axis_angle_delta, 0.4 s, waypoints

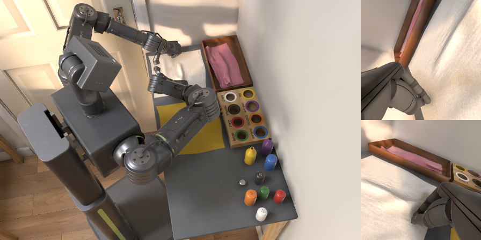R 456 152 13, 18 34 -92, 88 -48 0, 0, tips 13 31 106, 15 37 103, 5 38 53, -8 36 47, -18 35 42. L 553 328 7, 18 33 -93, -88 48 0, 0, tips 8 -36 100, 17 -25 97, 6 -38 52, -8 -36 47, -18 -35 43. Base. Camera -51 -666 1311, 27 45 -85, 80 -59 -6

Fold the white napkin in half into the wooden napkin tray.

right position: 0.2 -0.1 0.4; rotation: -0.78 0.60 -0.18 2.0; gripper: 1.8; thumb: 0.0 -1.9 -0.1; index: -0.3 3.2 0.2; middle: 0.0 -0.2 0.6; ring: 0.0 -0.3 0.6; little: 0.1 -0.2 0.6
left position: 0.0 -0.1 0.5; rotation: -0.61 0.66 -0.44 0.2; gripper: 2.2; thumb: 0.2 2.7 0.4; index: -0.5 -4.2 0.8; middle: 0.0 0.2 0.8; ring: 0.0 0.3 0.6; little: 0.1 0.2 0.6
base: 0.0 0.0 0.0
